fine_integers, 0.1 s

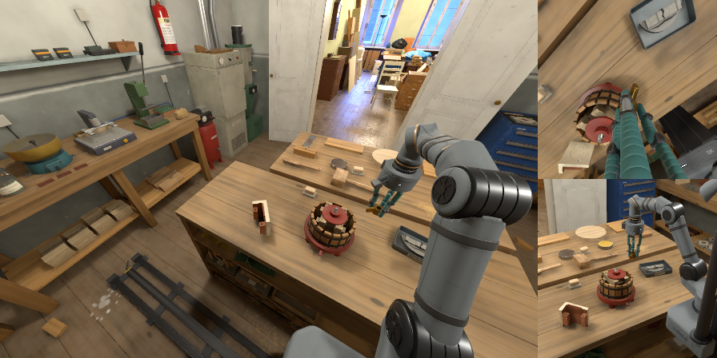R 600 57 228, 1 0 -100, 3 -100 0, 33. Base. Camera 14 209 761, 66 36 -66, 48 -88 0
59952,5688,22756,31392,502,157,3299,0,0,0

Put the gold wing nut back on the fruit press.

58316,10885,23152,31406,1591,138,0,2,-3,0
